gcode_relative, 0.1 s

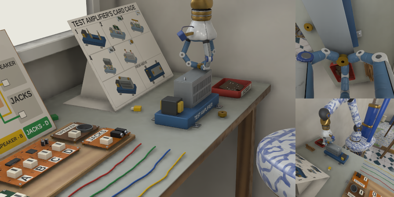R 494 13 112, 0 -1 -100, 89 -45 1, 18, tips 0 -22 132, 12 8 131, -12 8 132. Camera -462 1105 503, 70 -64 -32, -68 -73 -2

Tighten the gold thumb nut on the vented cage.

G91 G1 X-0.3 Y-0.3 Z-0.3 A0.0 B0.0 C-12.8 S3.5
